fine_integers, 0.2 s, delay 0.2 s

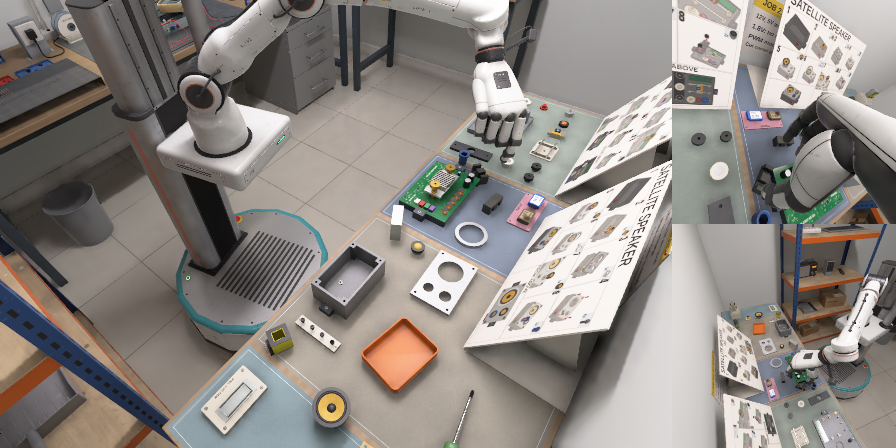R 790 180 967, 1 1 -100, 58 -82 0, 51, tips 22 17 177, 22 116 178, 9 62 105, -14 57 94, -30 56 85. Camera 815 -714 1609, -32 58 -75, 90 43 -5
78984,17975,96738,-29925,-9489,-251,5111,2158,1664,17662,2173,11639,17794,882,6172,10549,-1429,5719,9422,-3042,5565,8504

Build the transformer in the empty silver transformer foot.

77733,17524,94772,-30508,-7595,-108,5138,2160,1637,17660,2174,11661,17795,882,6172,10629,-1435,5734,9419,-3001,5574,8503
